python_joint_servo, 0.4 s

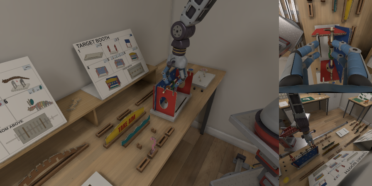R joints 62 23 125 2 27 -14, 452 -398 997, 5 -6 -100, 65 -76 7, 33, tips 18 -24 146, 18 25 146, -18 25 147, -18 -25 146. Torso joints 495. Base. Camera 783 239 1387, -20 -81 -55, -97 25 -2
arm.servo_j([1.080, 0.408, 2.188, 0.026, 0.472, -0.237])
arm.gripper.move(0.033)
arm.move_thumb(0.018, -0.024, 0.146)
arm.move_index(0.018, 0.025, 0.146)
arm.move_middle(-0.018, 0.025, 0.147)
arm.move_ring(-0.018, -0.025, 0.146)
torso.move(0.495)
base.move(0.000, 0.000, 0.000)

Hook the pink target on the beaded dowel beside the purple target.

arm.servo_j([0.836, 0.392, 2.260, 0.010, 0.437, 0.036])
arm.move_middle(-0.018, 0.024, 0.147)
